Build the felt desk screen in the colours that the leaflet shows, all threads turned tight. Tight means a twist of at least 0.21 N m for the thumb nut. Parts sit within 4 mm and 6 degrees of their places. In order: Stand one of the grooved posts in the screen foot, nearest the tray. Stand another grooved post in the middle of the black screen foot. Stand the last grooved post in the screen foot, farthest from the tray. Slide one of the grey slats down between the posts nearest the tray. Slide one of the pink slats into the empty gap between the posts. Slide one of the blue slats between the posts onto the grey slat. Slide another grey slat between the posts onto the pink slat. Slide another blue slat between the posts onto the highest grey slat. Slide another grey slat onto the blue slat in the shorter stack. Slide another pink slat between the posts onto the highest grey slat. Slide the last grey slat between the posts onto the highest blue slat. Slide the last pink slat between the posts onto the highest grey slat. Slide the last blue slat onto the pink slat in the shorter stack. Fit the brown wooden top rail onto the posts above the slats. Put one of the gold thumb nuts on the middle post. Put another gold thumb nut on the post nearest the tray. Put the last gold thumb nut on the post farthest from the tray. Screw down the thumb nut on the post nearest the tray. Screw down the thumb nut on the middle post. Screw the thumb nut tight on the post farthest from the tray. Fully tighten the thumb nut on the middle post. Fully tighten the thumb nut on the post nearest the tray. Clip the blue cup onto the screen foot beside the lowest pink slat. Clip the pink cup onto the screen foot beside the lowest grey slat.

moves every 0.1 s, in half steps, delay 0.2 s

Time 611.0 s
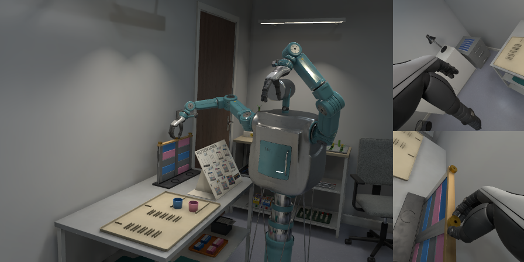C511 R471619814500600500409500458019t515530624i521565625m504563625e561558839 L582533621500600500571500570097t515512623i521394624m504394625e647538627

R502498499500564500500
R502498499500566500500
R501498497500568500500
R500500496500570500500e454436406
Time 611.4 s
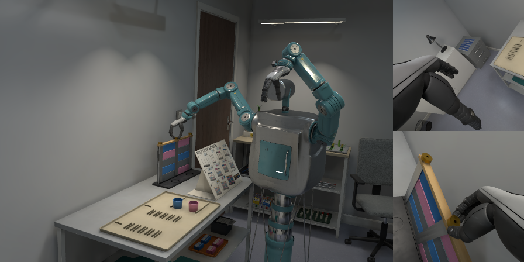C511 R471619814500600500401500512019t515530624i521565625m504563625e558535825 L582533621500600500571500570097t515512623i521394624m504394625e647538627

R500500496500574500500e470484460
R499500498500578500500e476520507
R499500498501588502500e468544528
R499498498503596501500e450544510
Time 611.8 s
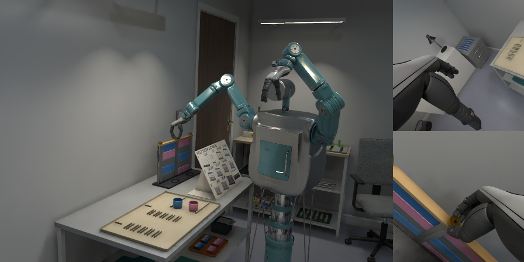C511 R471619814500600499422501562019t515530624i521565625m504563625e551530815 L582533621500600500571500570097t515512623i521394624m504394625e647538627

R497498499502600499500
R497498499502600499500
R497498499500600500500
R497500499500592500500
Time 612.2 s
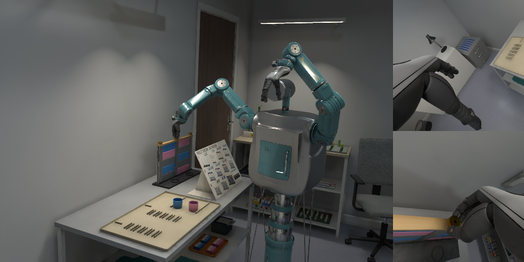C511 R471619813500600500482500598019t515529624i521565625m504563625e539537813 L582533621500600500571500570097t515512623i521394624m504394625e647538627

R499500498500556500500e463518473
R500498500500520500500
R500498500500504500500
hold
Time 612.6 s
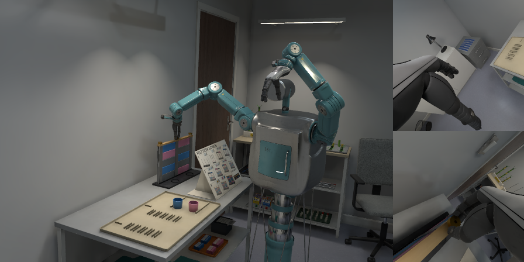C511 R471619813500600500516500599019t514529624i521565625m504563625e531541807 L582533621500600500571500570097t515512623i521394624m504394625e647538627

hold
hold
R500498500500504500500
R500498500500524500500
R498498501500546500500
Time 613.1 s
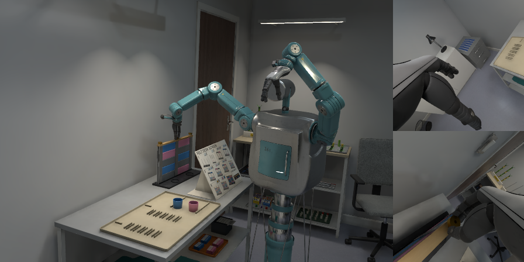C511 R471619813500600500517500599019t514529624i521565625m504563625e531541807 L582533621500600500571500570097t515512623i521394624m504394625e647538627

R498500501500556500500
R500500500500552500500t505519494i500487496
R502498499500534500500
hold
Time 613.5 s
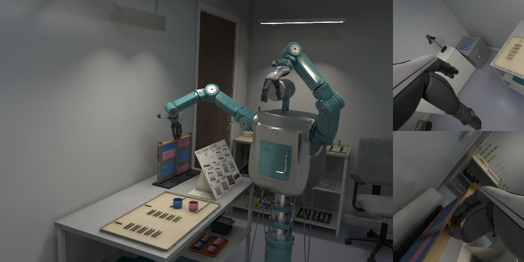C511 R471619814499600500550500587019t513529624i521564625m504564626e525546804 L582533621500600500571500570097t515512623i521394624m504394625e647538627

hold
Rt505514496i499492497m500493497
Rt501505499i499497499m500498499
Rt500499500i500501500m500501500
Rt500499500i500501500m500501500
Rt500498500i500502500m500502500
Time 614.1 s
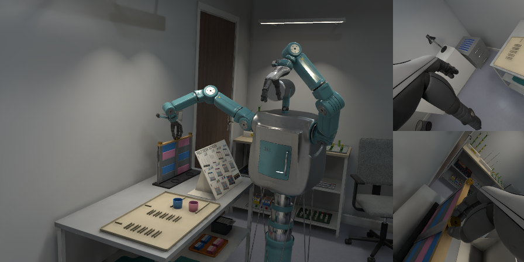C511 R471619814499600500555500584021t513528624i522564625m504565626e524547803 L582533621500600500571500570097t515512623i521394624m504394625e647538627

Rt500498500i500502500m500502500
R500500500t500494500i500505500m500506500
Rt501491500i499510500m500509500
hold
Ri499505500
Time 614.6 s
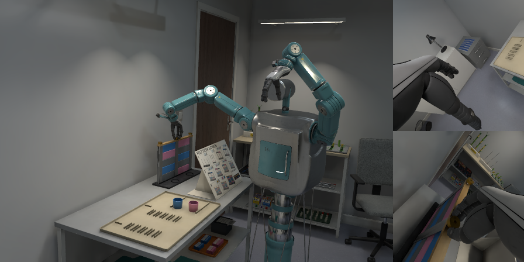C511 R471619813500600500555500584033t514523624i522570625m504571626e524547803 L582533621500600500571500570097t515512623i521394624m504394625e647538627

hold
hold
hold
R500490500
R500478500
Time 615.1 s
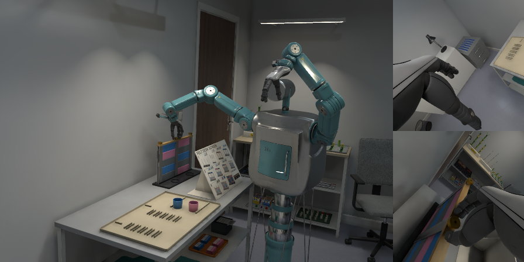C511 R471619814500600500555500584042t514518624i521576625m504576626e524547803 L582533621500600500571500570097t515512623i521394624m504394625e647538627

R500464500
R500456500
R500460500
R500472500
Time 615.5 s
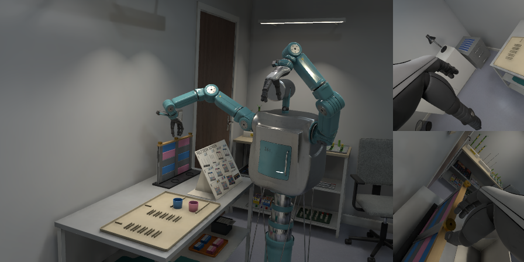C511 R471612814499600500555500584042t514518624i521576625m504576626e526544803 L582533621500600500571500570097t515512623i521394624m504394625e647538627

R500486500
hold
hold
B500500499
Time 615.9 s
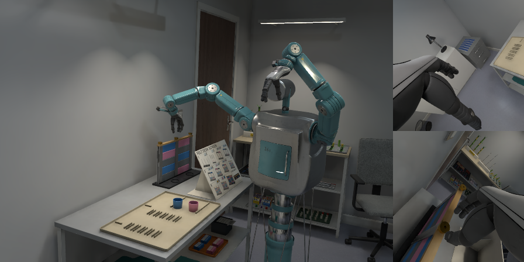C511 R471608814500600500555500584042t514518624i521576625m504576626e526543803 L582533621500600500571500570097t515512623i521394624m504394625e647538627

B497498489
B492496472
B487494455
B484492446
B484492447
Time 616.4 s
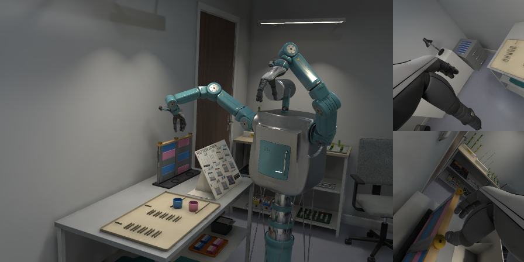C511 R481608834500600500563500578042t514518624i521575625m504576626e533543814 L572533631500600500578500563097t515512623i521394624m504394625e639538630

B487494457
B492496475
hold
hold
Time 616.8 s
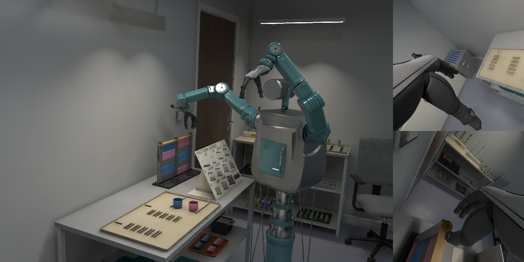C511 R494608856499600500571500570043t514518624i521575625m504576626e546543833 L563533644500600500584500554097t515512623i521394624m504394625e628538636

hold
hold
hold
hold
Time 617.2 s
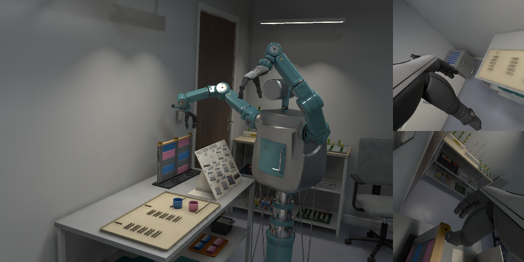C511 R493608855500600500571500571043t514518624i521575625m504576626e546543832 L563533643500600500584500554097t515512623i521394624m504394625e628538636

hold
R494500503500490500500
R487500506500476500500
R474500513500456500500
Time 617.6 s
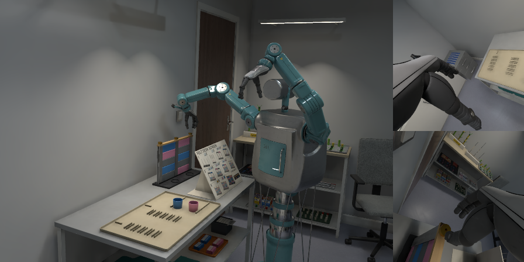C511 R493608855500600500569500572043t514518624i521575625m504576626e546543832 L563533643500600500584500554097t515512623i521394624m504394625e628538636

R465500515500438500500
R459500518500424500500
R459500518500418500500
R464498517501414501500e541492530
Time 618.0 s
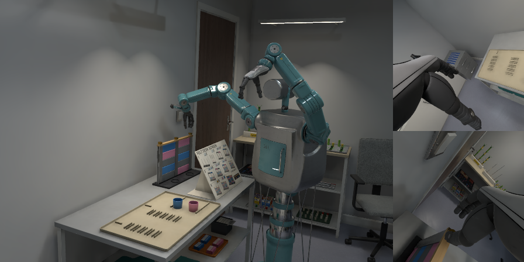C511 R486608858500600500533500594043t514518624i521575625m504576626e549542835 L563533643500600500584500554097t515512623i521394624m504394625e628538636

R470494514500414503500e549492534
R477490510499414501500e556496538
R483490508500414500500e556504541
R488490505500414500500e559510541
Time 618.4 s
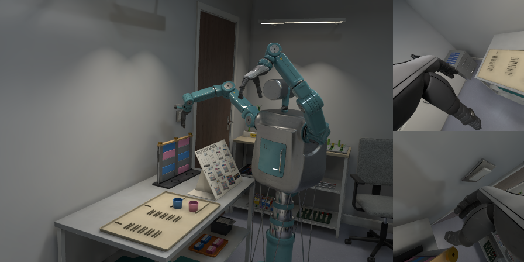C511 R479607861500600500463500593043t514518624i521575625m504576626e559541842 L563533643500600500584500554097t515512623i521394624m504394625e628538636

R494490503500414500500e557518543
R500486497500414500500e556526541
R504484496500414500500
R510486496500412500500
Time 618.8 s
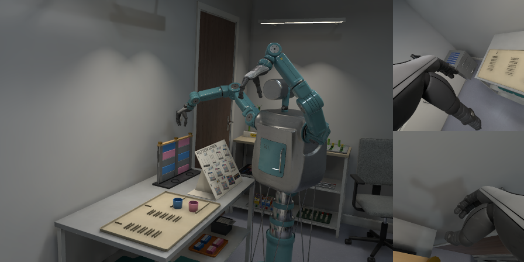C511 R478605861500600500420500560043t514518624i521575625m504576626e570545851 L563533643500600500584500554097t515512623i521394624m504394625e628538636

R512488495501412501500
R515494492501412501500
R516498491500412500500
R519504491501412499500
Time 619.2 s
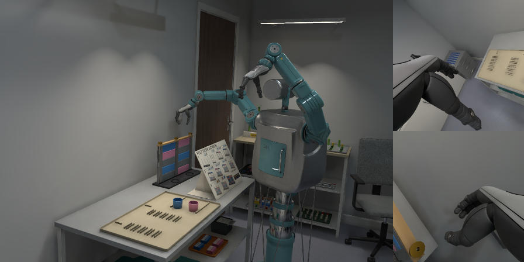C511 R481602860499600500400499500043t514518624i521575625m504576626e577557859 L563533643500600500584500554097t515512623i521394624m504394625e628538636

R520510490501412499500
R523514487500414500500
R526518487500414500500
R528526486503412500500
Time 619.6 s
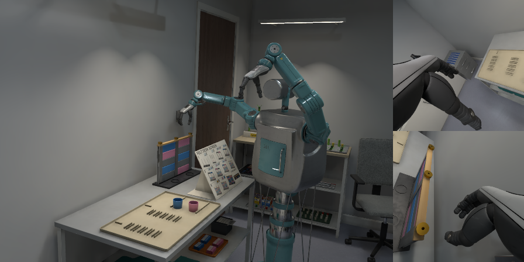C511 R486604857500600499425499434043t514518624i521575625m504576626e571569860 L563533643500600500584500554097t515512623i521394624m504394625e628538636

R528530486503414500500
R528530486501420499500
R525530488501428499500
R520524493501446499500
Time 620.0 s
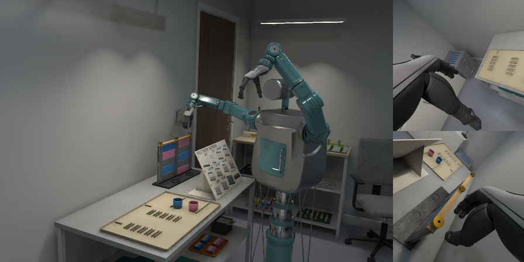C511 R491610854499600499469499405043t514518624i521575625m504576626e560574857 L563533643500600500584500554097t515512623i521394624m504394625e628538636

R514516495501466499500
R507506496501484499500
hold
R500500500500500500500
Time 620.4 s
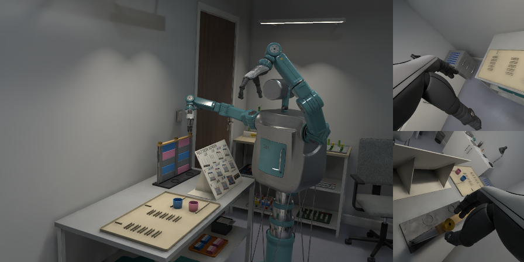C511 R494613853500600500498500400043t514518624i521575625m504576626e555577854 L563533643500600500584500554097t515512623i521394624m504394625e628538636

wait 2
R499512501t501502500i500498500m500497499
R500522503t501504500m500498499
R501526501501500499500t502514498i500492498m500495498
R501524501t500500501i500499500m499500500
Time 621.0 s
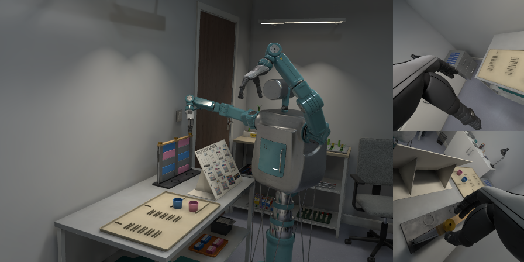C511 R494615853500600500498500400039t515520624i521574625m504574625e555577854 L563533643500600500584500554097t515512623i521394624m504394625e628538636

R500516500t501509499i500493499m500496500
Rt499495501i500502501m500500501
hold
hold
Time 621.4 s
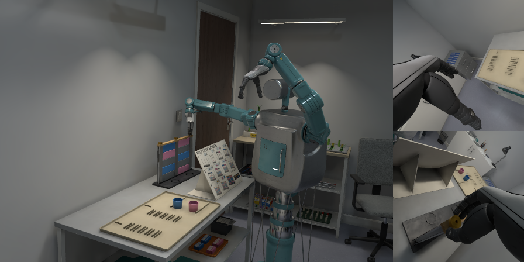C511 R494619853501600500498500400028t516527624i521569625m504571625e556577855 L563533643500600500584500554097t515512623i521394624m504394625e628538636

R500500500
hold
Rt500505500i500496500m500495500
R500500500500502500500
Ri500496500m500495500
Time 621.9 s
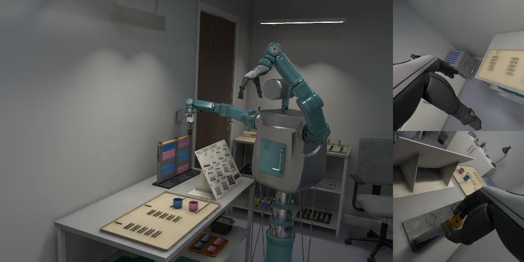C511 R494619853501600500498500400035t515522624i521572625m504572625e556577855 L563533643500600500584500554097t515512623i521394624m504394625e628538636

R500500500500502500500t500504500i500496500m500495500
R500500500500504500500t500503500i500496500m500495500
R500500500500508500500t500503500i500501500m500498500
R501500501500516500500t500504500i500501500m500501500
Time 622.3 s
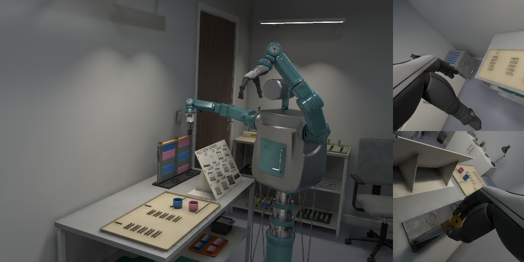C511 R494619853500600500495500400023t515528624i521567625m504565626e556576855 L563533643500600500584500554097t515512623i521394624m504394625e628538636

R501500501500528500500t500503499i500497499m500498499
R500500500500552500500t501508498i500492498m500495498
R500500500501586501500t502513496i499488497m500492497
R501500499500608500500t502514496
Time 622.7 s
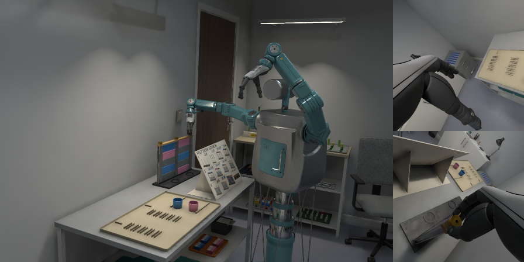C511 R494619853501600500480501402022t514529624i521567625m504566626e563573858 L563533643500600500584500554097t515512623i521394624m504394625e628538636

R503500500499612501500
R501500499499604501500e574422495
R501498499500592500500
R501498501500582500500
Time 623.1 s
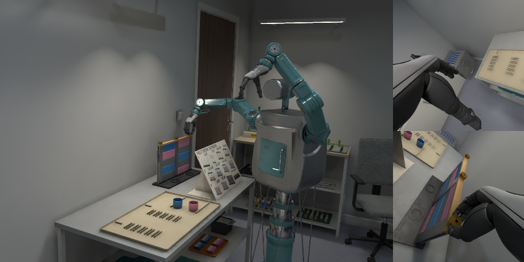C511 R494619853501600500418501442019t514530624i521566625m504563625e583560861 L563533643500600500584500554097t515512623i521394624m504394625e628538636

R501500501501576501500e492388440
R501498501501570501500
R500498500501564501500
R500498500500554500500
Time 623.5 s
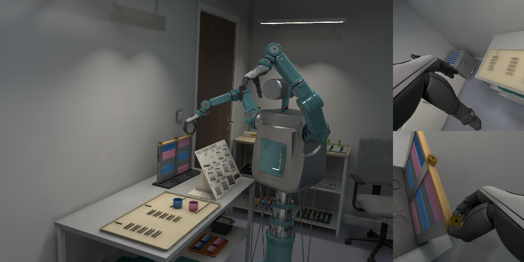C511 R494619853501600500400501504019t515531624i521566625m504563625e582538850 L563533643500600500584500554097t515512623i521394624m504394625e628538636

R500498500500540500500
R499500501500532500500
R500500500500530500500t501511497i500491498m500496499e470480455
R501500499501534499500t501509497i500492498m500497499e490494482
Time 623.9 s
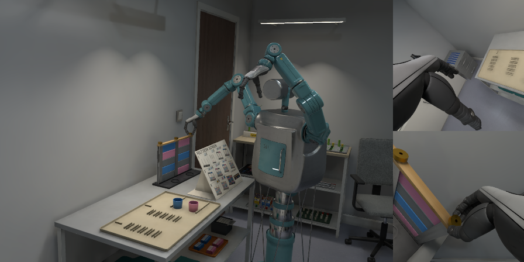C511 R494619853500600499407501536019t515530624i521566625m504563625e569524831 L563533643500600500584500554097t515512623i521394624m504394625e628538636

R500500500500544500500i500493498e492498491
R499500501500556500500t502510498i499491498e488500492
R499500501500562500500t502509498i499493498e487508504
R499500501501572501500e486522521
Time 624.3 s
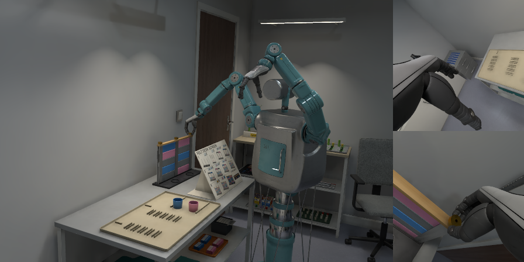C511 R494619852501600499422501563019t515530624i521566625m504563625e567523828 L563533643500600500584500554097t515512623i521394624m504394625e628538636

R499500501500588500500e477538537
R499500501500580500500t501511497i500493498e471542537
R500500500500544500500t501513496i500492498m501497499
Rt502515496i500491498
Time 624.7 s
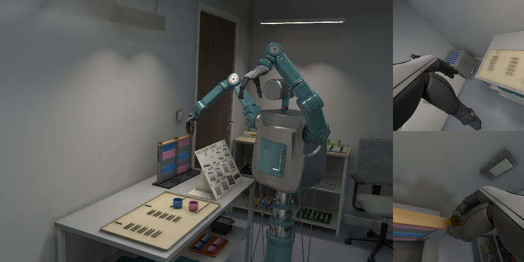C511 R493619852500600499462501593020t515529624i521565625m504563625e562530834 L563533643500600500584500554097t515512623i521394624m504394625e628538636

Rm501496499
Rt502510497i499494498m500498499
R500500503t501505499i499497499e503506506
Rt500501500i500499500m500499500e505510512
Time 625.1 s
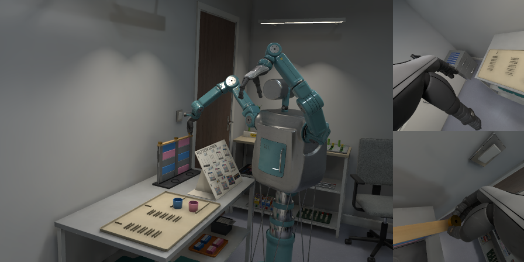C511 R493619852500600499473500596019t514530624i522565625m504563625e562530834 L563533643500600500584500554097t515512623i521394624m504394625e628538636

R500498503500498500500t500499500i500501500m500501500e506510516
R501498501500494500500t500499500i500502500m500502500e509508516
R501498501500484500500t500499500i500503500m500503500e515506516
R500500500501472499500t500499500i500503500m500504500
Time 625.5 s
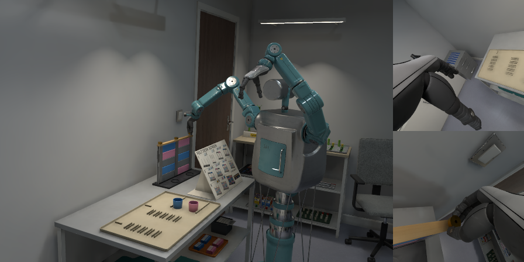C511 R493618853499600499471500596023t514527624i521566625m504564625e563532837 L563533643500600500584500554097t515512623i521394624m504394625e628538636

R500500500500450500500t500494499i500505500m500507500
R501500499499416499500t501494500m500506500
R503500500500400500500t501496500
R503500500499408501500
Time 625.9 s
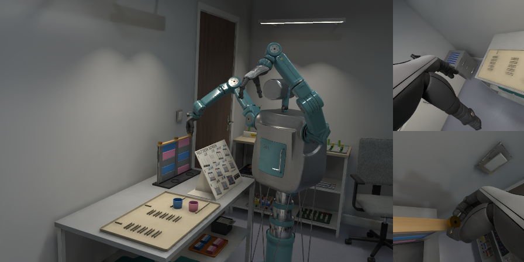C511 R493619853500600499445501584031t514524624i521570625m504569625e572533842 L563533643500600500584500554097t515512623i521394624m504394625e628538636

R500500500500422500500
R499500501500432500500
R501500501500436500500
R501500501500440500500
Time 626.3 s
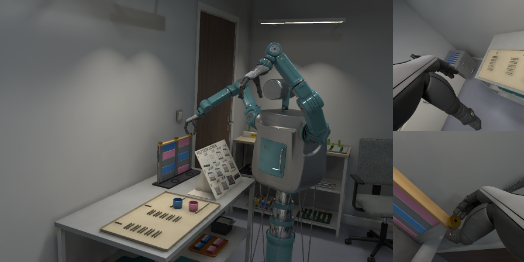C511 R494619853501600499404501529036t515521624i521572625m504572625e582539851 L563533643500600500584500554097t515512623i521394624m504394625e628538636

R500500500500440500500
R500500500500440500500
R500500500503438500500
R500500500503432500500
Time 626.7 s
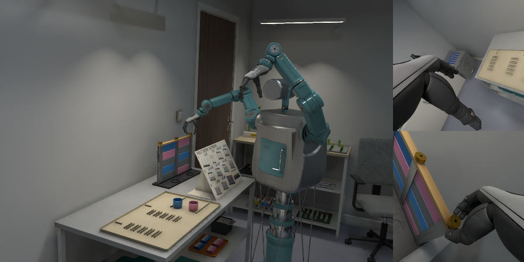C511 R494618853500600499401500486036t515521624i521572625m504572625e588556860 L563533643500600500584500554097t515512623i521394624m504394625e628538636

R500500500500424500500
R499500501500416500500
R500500503501410501500
R500500503503408500500
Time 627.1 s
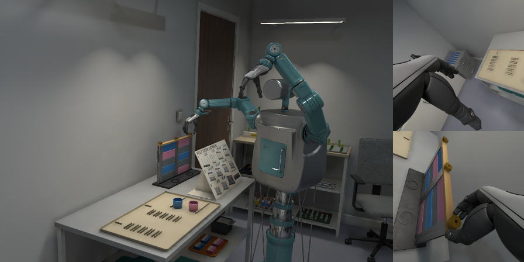C511 R494618853500600499418500443036t515521624i521572625m504572625e581570863 L563533643500600500584500554097t515512623i521394624m504394625e628538636

R500500500501408499500
R500502500501410499500
R500502503501422499500
R501504501501448499500
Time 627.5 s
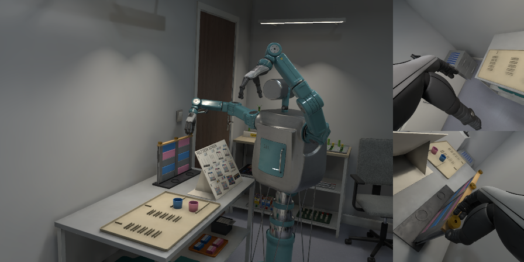C511 R494618853500600500479500402036t515521624i521572625m504572625e562577858 L563533643500600500584500554097t515512623i521394624m504394625e628538636

R501504501501474499500
R501502501503490500500
hold
hold
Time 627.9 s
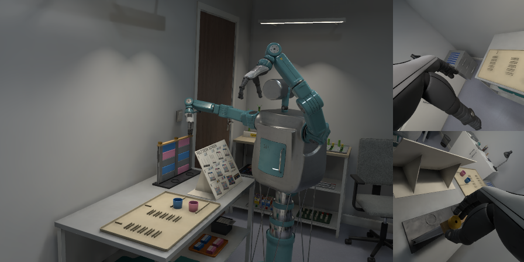C511 R494619853500600500504500400036t515521624i521572625m504572625e553579854 L563533643500600500584500554097t515512623i521394624m504394625e628538636

Rt500503500i500498500m500498500
R500500500500502500500t500506500i500495500m500495500
hold
R500500500500504500500t500505500i500495500m500495500
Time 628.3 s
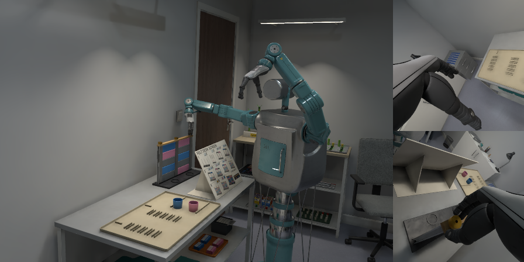C511 R494619853500600500504500400029t515525624i521569625m504569625e554579854 L563533643500600500584500554097t515512623i521394624m504394625e628538636

R500500500500508500500t500504500i500495500m500495500
R501500501500512500500t500504500i500495500m500495500
R501500501500520500500t500504500i499500500m500499500
R501500501500536500500t500503499i499498499m500499499
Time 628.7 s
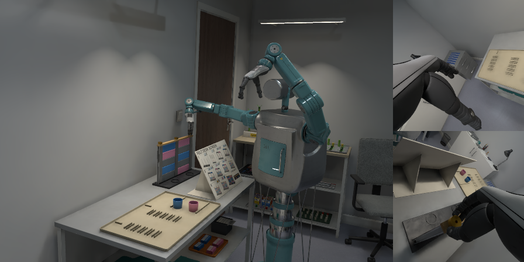C511 R494619853500600500499500400022t515528625i522565626m504565626e556578855 L563533643500600500584500554097t515512623i521394624m504394625e628538636

R499502501501568499500t501509497i499494498m500497498
R500502500500598500500t502514496i500489497m500494498e604460538
R501500501500614500500t501514496m500494498
R501500501499614501500i499489497m500494498
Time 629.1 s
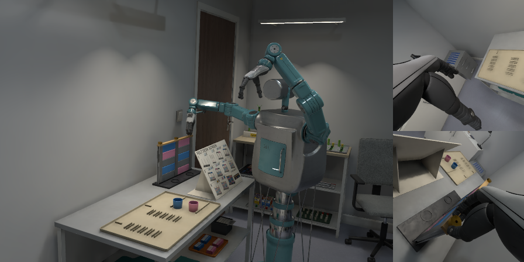C511 R494619853501600501445501416020t515531624i521565625m504565625e570573861 L563533643500600500584500554097t515512623i521394624m504394625e628538636

R500500500499602501500
R501500501499588501500
R500500503501578501500
R500500503501572501500e499398457
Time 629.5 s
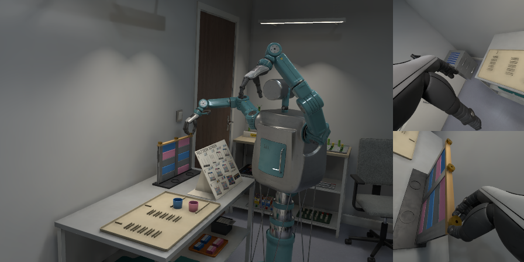C511 R494619853501600500406501466019t515531624i521565625m504565625e586560862 L563533643500600500584500554097t515512623i521394624m504394625e628538636

R501500504500566500500
R501500504500564500500
R501500504501564501500
R501500504503564500500
